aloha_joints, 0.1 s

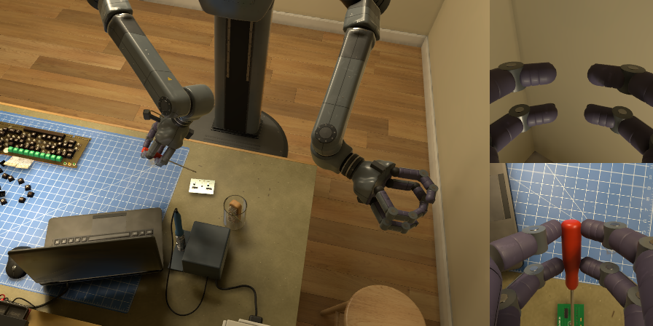R joints 97 15 -111 66 -100 96 40, 689 -109 166, 9 -51 -85, -98 -17 0, 16, tips 22 -17 175, 22 18 175, -22 17 175, -22 -18 175. L joints 113 32 -145 58 -148 70 -157, 876 609 393, 50 86 2, -86 50 0, 27, tips 22 23 156, 22 -23 156, -22 -23 156, -22 23 156. Torso joints 676. Camera 1443 279 1188, -61 -9 -79, -20 98 5
[1.976, 0.554, -2.527, 1.015, -2.577, 1.228, -2.747, 0.18, 0.022, 0.023, 0.156, 0.022, -0.023, 0.156, -0.022, -0.023, 0.156, -0.022, 0.023, 0.156, 1.693, 0.258, -1.937, 1.149, -1.743, 1.669, 0.696, 0.10, 0.022, -0.017, 0.175, 0.022, 0.018, 0.175, -0.022, 0.017, 0.175, -0.022, -0.018, 0.175, 0.676]

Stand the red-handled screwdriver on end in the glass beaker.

[1.977, 0.554, -2.528, 1.017, -2.578, 1.229, -2.746, 0.17, 0.022, 0.023, 0.156, 0.022, -0.023, 0.156, -0.022, -0.023, 0.156, -0.022, 0.023, 0.156, 1.734, 0.108, -1.979, 1.125, -1.827, 1.709, 0.623, 0.01, 0.022, -0.002, 0.169, 0.022, -0.004, 0.166, -0.022, -0.003, 0.166, -0.022, 0.003, 0.166, 0.676]
